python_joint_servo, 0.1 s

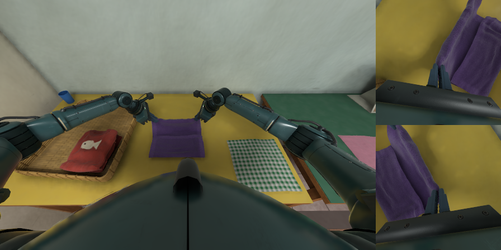R joints 56 23 -67 75 66 -60 -31, 577 -48 89, 27 42 -87, 94 -30 14, 6. L joints 63 42 -80 79 86 -51 -44, 568 174 83, 26 -43 -86, -94 -30 -14, 5. Torso joints 443. Base. Head 0 50. Camera 106 0 587, 64 0 -77, 0 -100 0
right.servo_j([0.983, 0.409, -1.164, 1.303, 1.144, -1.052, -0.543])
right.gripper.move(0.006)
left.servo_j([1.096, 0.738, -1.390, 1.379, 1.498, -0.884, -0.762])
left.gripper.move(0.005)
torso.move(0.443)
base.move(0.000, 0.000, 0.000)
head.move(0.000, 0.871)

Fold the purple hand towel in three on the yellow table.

right.servo_j([0.975, 0.467, -1.172, 1.421, 1.173, -1.076, -0.641])
right.gripper.move(0.004)
left.servo_j([1.090, 0.796, -1.383, 1.477, 1.515, -0.907, -0.878])
left.gripper.move(0.000)
head.move(0.000, 0.869)
